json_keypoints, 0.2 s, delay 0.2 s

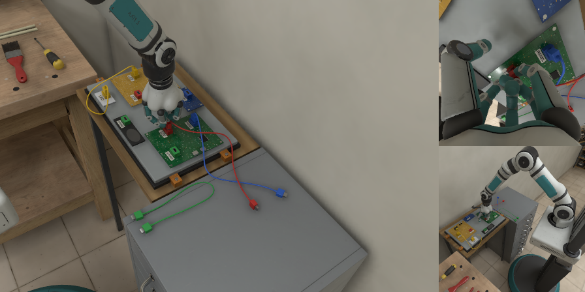R 607 54 67, 8 2 -100, -20 -98 -4, 52, tips 0 -66 147, 13 1 145, -8 -12 123, 13 -17 93, -9 2 143. Base. Camera 124 -575 853, 50 44 -74, 71 -70 6
{"arm": {"points": [597.9, 52.1, 186.2, 614.3, 89.6, 67.8, 600.2, 19.4, 65.3], "thumb": [0.0, -65.7, 146.8], "index": [13.1, 1.2, 145.0], "middle": [-7.5, -12.0, 123.4], "ring": [12.8, -17.3, 92.5], "little": [-9.2, 1.8, 142.7]}, "base": [0.0, 0.0, 0.000]}

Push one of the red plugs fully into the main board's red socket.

{"arm": {"points": [597.1, 52.1, 173.5, 612.7, 88.1, 55.2, 599.3, 21.7, 52.6], "index": [-2.2, 0.8, 136.6], "middle": [-4.5, -7.1, 131.4], "ring": [12.7, -17.2, 93.0], "little": [3.3, 0.4, 136.1]}, "base": [-0.1, -0.1, 0.000]}
